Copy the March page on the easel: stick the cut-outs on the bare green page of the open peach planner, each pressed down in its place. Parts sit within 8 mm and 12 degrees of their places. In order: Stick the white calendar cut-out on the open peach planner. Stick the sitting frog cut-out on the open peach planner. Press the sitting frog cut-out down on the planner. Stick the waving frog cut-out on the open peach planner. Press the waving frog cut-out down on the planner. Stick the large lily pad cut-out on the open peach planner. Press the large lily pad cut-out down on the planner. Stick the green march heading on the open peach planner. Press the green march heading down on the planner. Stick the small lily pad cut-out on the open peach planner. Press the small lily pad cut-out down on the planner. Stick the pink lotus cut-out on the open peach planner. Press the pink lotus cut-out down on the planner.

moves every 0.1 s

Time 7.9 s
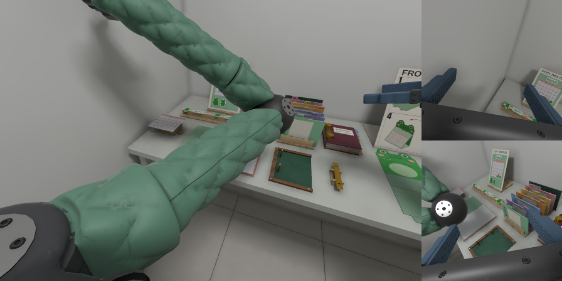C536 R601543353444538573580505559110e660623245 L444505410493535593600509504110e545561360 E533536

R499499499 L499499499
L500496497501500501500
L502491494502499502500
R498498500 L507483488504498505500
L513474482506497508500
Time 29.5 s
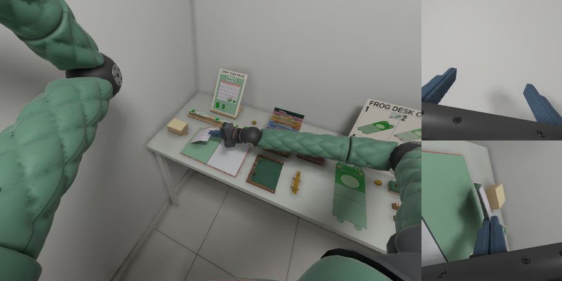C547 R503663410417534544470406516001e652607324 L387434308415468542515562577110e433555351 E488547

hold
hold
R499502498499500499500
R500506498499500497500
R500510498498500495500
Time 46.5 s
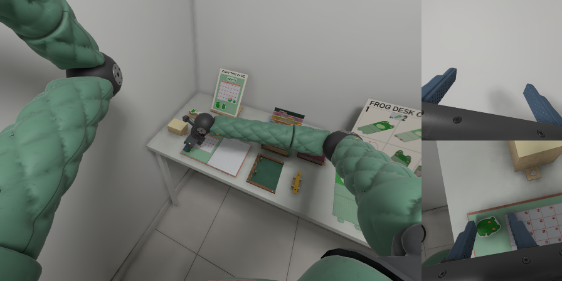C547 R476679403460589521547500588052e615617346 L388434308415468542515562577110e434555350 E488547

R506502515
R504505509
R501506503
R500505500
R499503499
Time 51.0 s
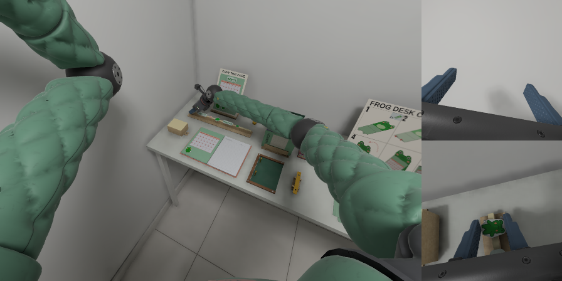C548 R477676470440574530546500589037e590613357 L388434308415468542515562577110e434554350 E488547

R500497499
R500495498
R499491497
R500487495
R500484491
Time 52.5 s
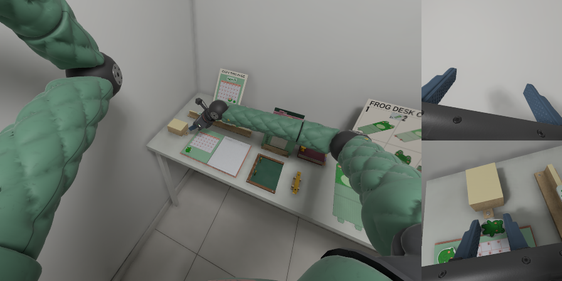C547 R480669428441574531546500589037e621615343 L388434308415468542515562577110e434555350 E488547

R504508446e517510483
R504510448e515512482
R503511453e512513483
R502510459e509511486
R501508470e505508490
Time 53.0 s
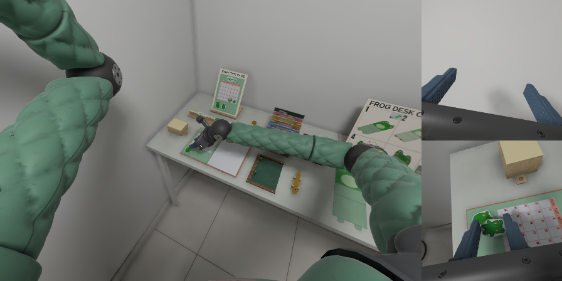C547 R482675400441574531546500589037e630621333 L387434308415468542515562577110e434555351 E488547

R500504482e501505495
R499502490e499503498
Re498501501
hold
hold
hold
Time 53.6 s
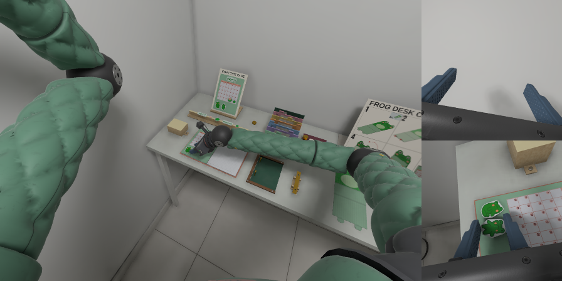C547 R482676396440574531546500589037e632622331 L387434308415468542515562577110e434555350 E488547

hold
R500501499
R499505499
R499508499
R499508498
R499506498
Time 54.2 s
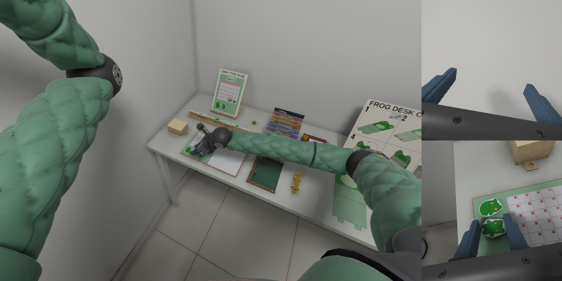C547 R483679396440574531546500589037e631624331 L387434308415468542515562577110e434555350 E488547

R499504498
R499501499
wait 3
R500499499500500500508
hold
hold
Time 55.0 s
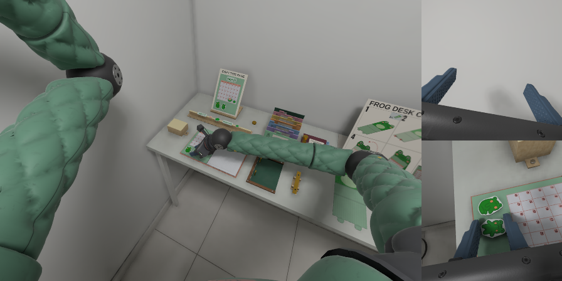C547 R483681396440574531546500589037e631624330 L387434308415468542515562577110e434555350 E488547

hold
hold
hold
R499497499
R499494499
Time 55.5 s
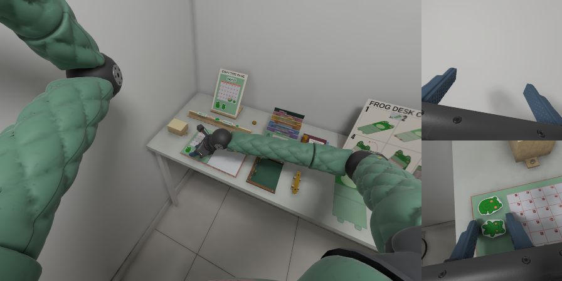C547 R483681396440574531546500589045e631624330 L387434308415468542515562577110e434555350 E488547

R500492500
R502491503
R505493508
R508497513
R508502513
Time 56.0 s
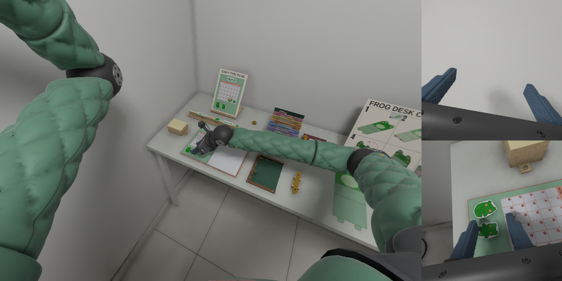C547 R485678399440574531546500589045e632622332 L387434308415468542515562577110e434555351 E488547

R505505508
R501506502e496500503
R500506499e496500503
R499503499
hold
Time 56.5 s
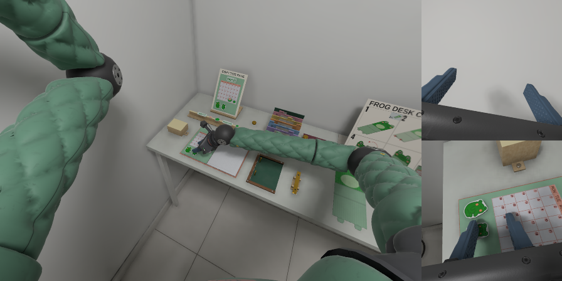C547 R486681402440574531546500589045e632621332 L387434308415468542515562577110e434555351 E488547

hold
hold
R500499499
R500494499
R501487502
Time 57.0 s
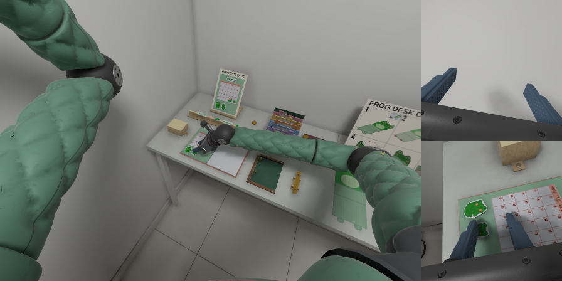C547 R486680402440574530546501589045e632621332 L387434308415468542515562577110e434555351 E488547

R504479508
R509476517500500498500
R514476526499499498500
R518479536499499498500
R522484544499500497500
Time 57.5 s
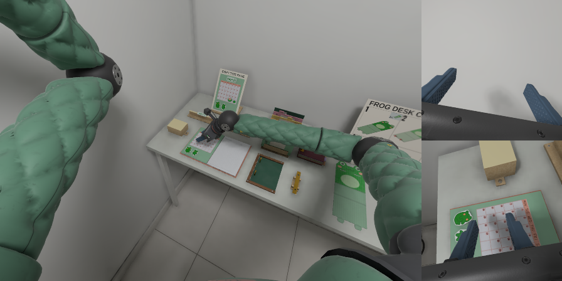C547 R491671411441575530546500589045e634613336 L387434308415468542515562577110e434555351 E488547

R524490547499500498500
R525493549e493486514
R526497549
R525499548
R522503542500500499500
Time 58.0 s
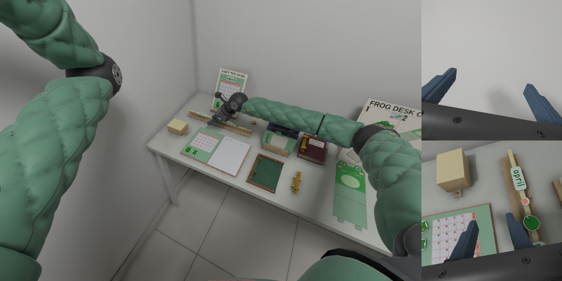C547 R505667439443577528545501589045e632606341 L387434308415468542515562577110e434555350 E488547

R519506536
R514509527
R509512516
R504513507
R501512502
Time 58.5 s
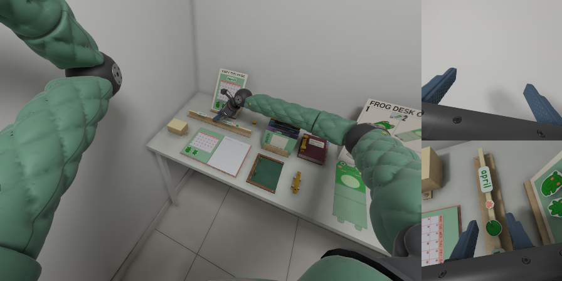C548 R512673452443577528545501589045e628607343 L387434308415468542515562577110e433555350 E488547

R499507499
R499504498
hold
hold
hold
R500498499500500500480
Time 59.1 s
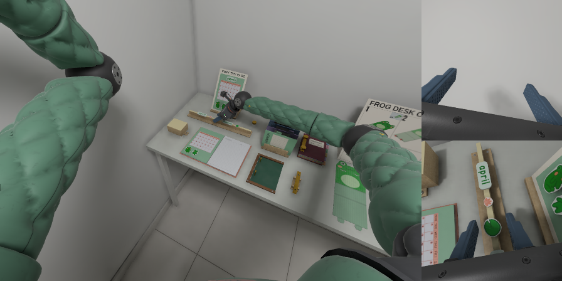C547 R512676452443577528545500589045e627609343 L387434308415468542515562577110e433555350 E488547

hold
hold
R499498499
hold
R499495499
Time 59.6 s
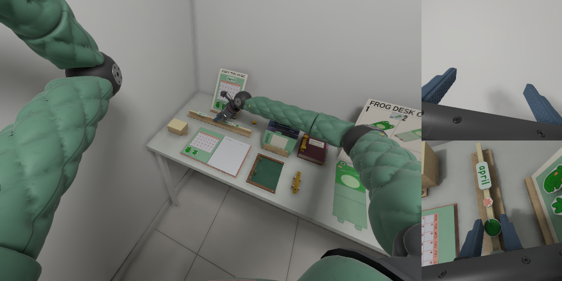C547 R512676452443577528545501589028e627609343 L387434308415468542515562577110e434555350 E488547

R499492498
R498487495
R497485491
R493485482
R489487472
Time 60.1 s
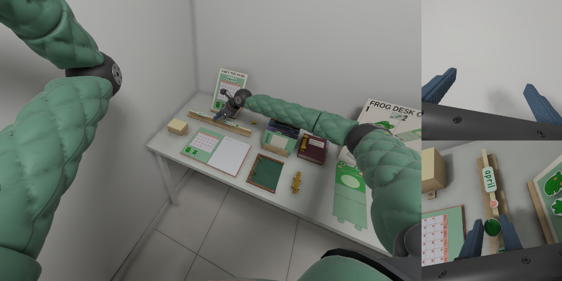C548 R511671448443577528545500589028e630607343 L387434308415468542515562577110e433554350 E488547

R486491461
R484495454
R482499450500501500500
R482501450
R481505450
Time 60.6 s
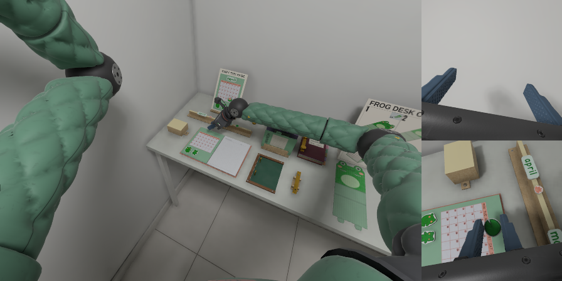C547 R503669426444577529546500589028e636608337 L387434308415468542515562577110e433555350 E488547

R481509451e501511492
R484511457
R487512464
R490510474
R493506482
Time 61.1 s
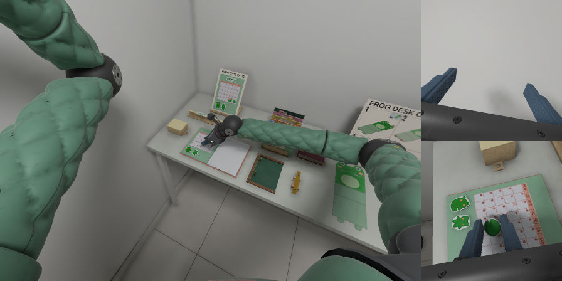C547 R496675407444577529546500589028e638614333 L387434308415468542515562577110e434555350 E488547

R497502491
hold
hold
hold
R499501498
R499504498
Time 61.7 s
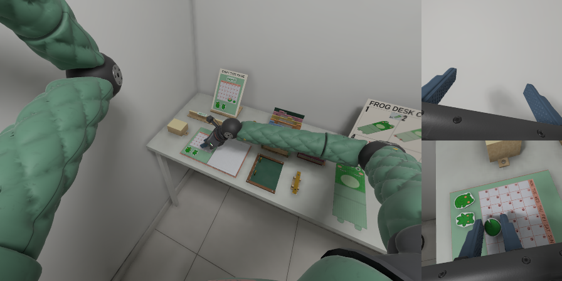C547 R495677404444577529546500589028e638615332 L387434308415468542515562577110e434555350 E488547

R499507498
R499508499
R499507499
R499503499
hold
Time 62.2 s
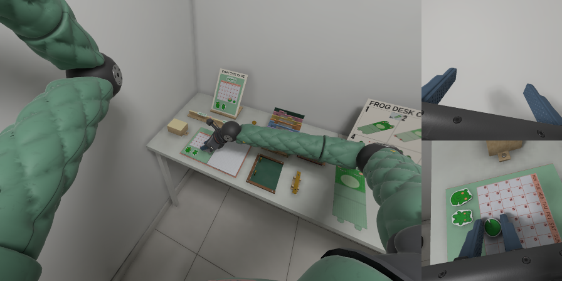C547 R495681404444577529546500589028e637617331 L387434308415468542515562577110e434555350 E488547

R499499499
hold
hold
R500498498500499500508
hold
R499498499
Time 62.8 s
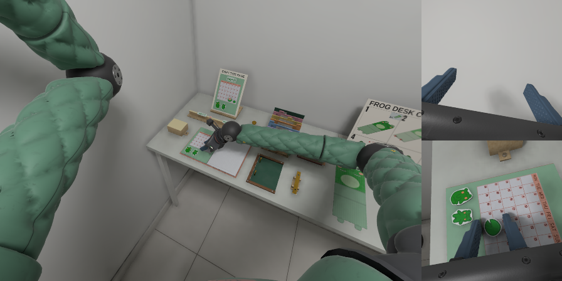C547 R495681404443577528545501589036e637617331 L387434308415468542515562577110e434555350 E488547

hold
hold
R500496499
R500493500
R503491505
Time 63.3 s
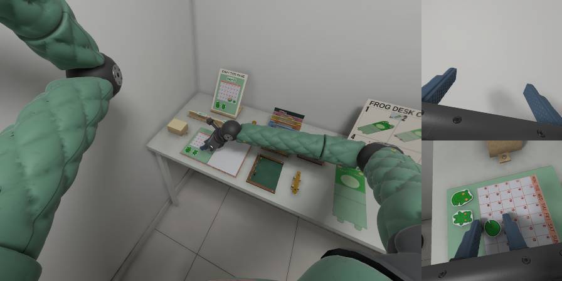C547 R495679404443577528545501589036e637616332 L387434308415468542515562577110e434555350 E488547

R505493510
R506499511
R505505508
R502507504
R500505500e495501503
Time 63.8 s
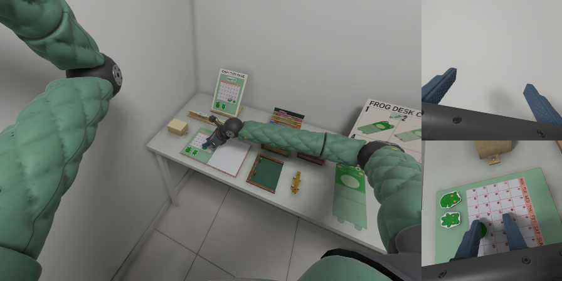C547 R497680409443577528545501589036e637615332 L387434308415468542515562577110e433555350 E488547

R499503498e495501503
Re495502503
hold
hold
R499499498
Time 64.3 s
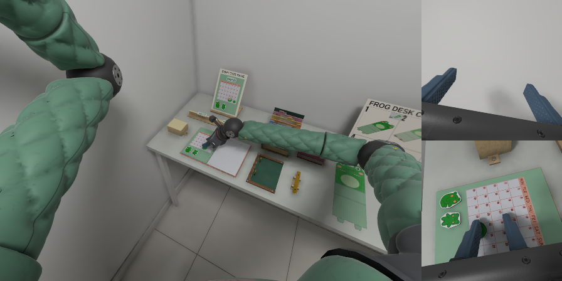C547 R497680409443577528545501589036e637615333 L387434308415468542515562577110e433555351 E488547

R500494499
R502486502
R506479507
R513475515
R520474524500501499500
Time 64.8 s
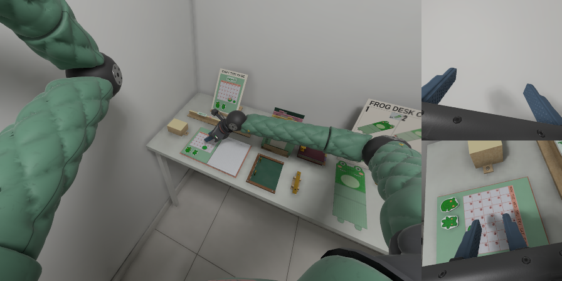C547 R502672414443577529546500589036e639611333 L387434308415468542515562577110e434555350 E488547

R526479533
R530485538500500499500
R534492543
R534497543500500499500e497490508
R531502539
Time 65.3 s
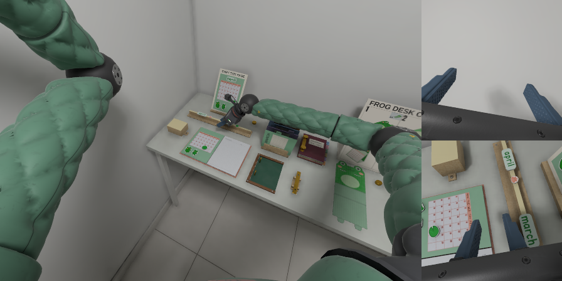C547 R516668433444578528546500589036e642603336 L387434308415468542515562577110e433555350 E488547

R527505533
R520510524
R513512515
R506513507
R502511502
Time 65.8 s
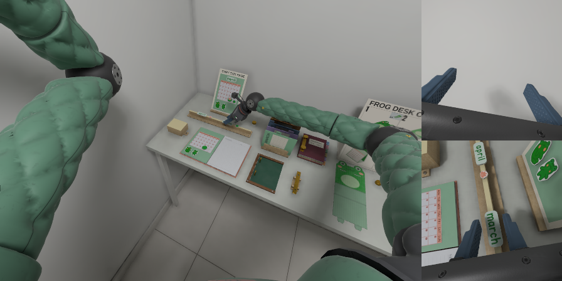C547 R526674445445578528546500589036e640604337 L387434308415468542515562577110e433555350 E488547

R499508499
R499503499
R499501499
hold
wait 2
R499498498500500500485
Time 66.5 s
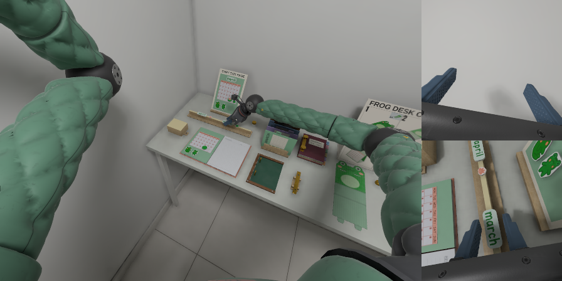C547 R526676445445578528546500589036e639605337 L387434308415468542515562577110e433555350 E488547

hold
hold
hold
hold
hold
R499496499
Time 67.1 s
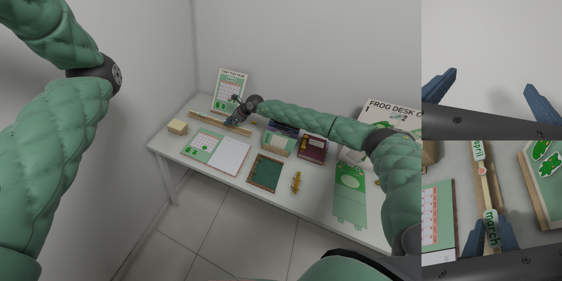C547 R526676445445578528546500589023e639605336 L387434308415468542515562577110e433555350 E488547

R499493499
R498489498
R495486496
R489485492
R480485487
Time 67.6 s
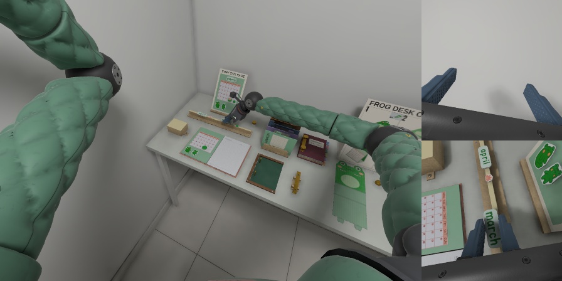C547 R523671443445578528546500589023e640604337 L387434308415468542515562577110e433555350 E488547

R471491482
R464499477
R463507476500501500500
R466511478
R474512483
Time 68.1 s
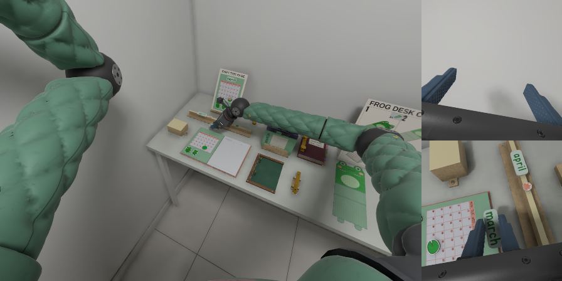C547 R506674432445578529547500588023e635607339 L387434308415468542515562577110e433555350 E488547

R483510488
R491506493
R496502497
hold
hold
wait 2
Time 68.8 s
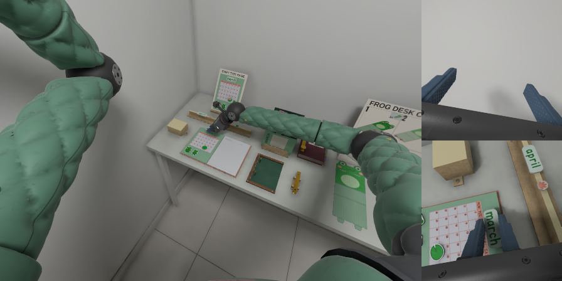C547 R503676430445578529547500588023e632610339 L387434308415468542515562577110e433555350 E488547

R500501498
R500504498e494501504
R500507499
R500508500
R500507498
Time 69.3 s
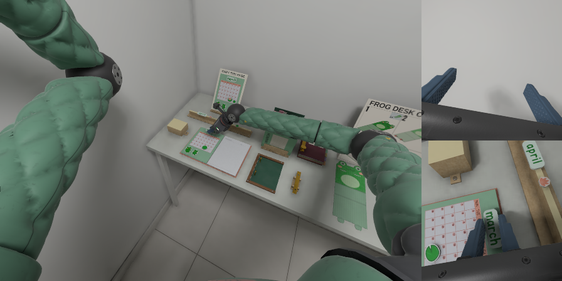C547 R503680431445578529547500588023e632610339 L387434308415468542515562577110e433555350 E488547

R499503498
hold
hold
hold
R499498499500500500508
hold
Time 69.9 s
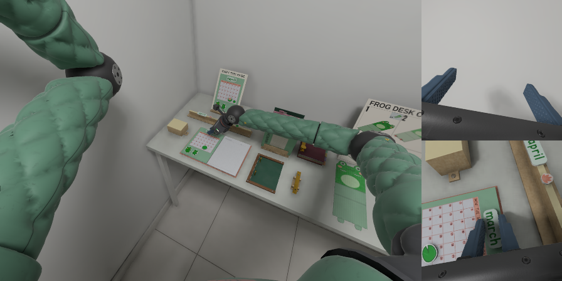C547 R503681430445578529547500588023e632611339 L387434308415468542515562577110e434555350 E488547

hold
hold
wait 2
R500497498
R500494498
R498492496
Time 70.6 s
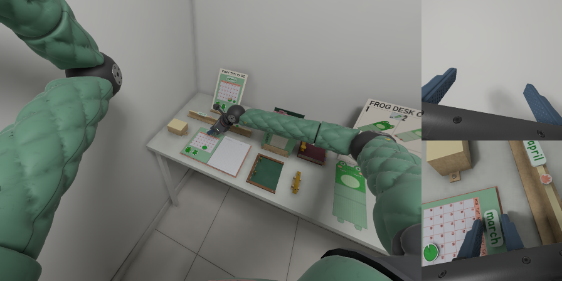C547 R503680430445578529547500588031e632611339 L387434308415468542515562577110e434555350 E488547

R495491490
R494496487
R495503488
R496507492
R498506496
